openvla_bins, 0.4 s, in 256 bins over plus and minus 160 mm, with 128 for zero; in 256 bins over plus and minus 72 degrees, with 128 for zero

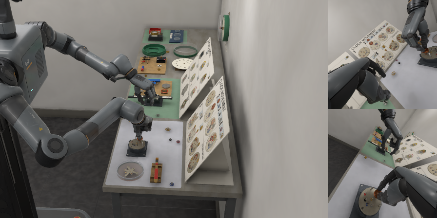R -101 113 1690, -5 82 57, 40 -51 77, 0, tips 16 38 124, 24 57 125, 6 45 63, -14 42 56. L -78 -32 1837, 21 87 44, -86 -4 50, 22, tips 16 -20 124, 26 -72 125, 6 -44 75, -13 -41 66. Base. Camera 1092, 1 -84 -55

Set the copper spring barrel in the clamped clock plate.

129 131 131 129 127 129 0 128 128 128 128 128 128 128 128 128 128 128 128 128 128 128 128 128 128 59 128 128 128 128 128 128 128 128 128 128 128 128 128 128 128
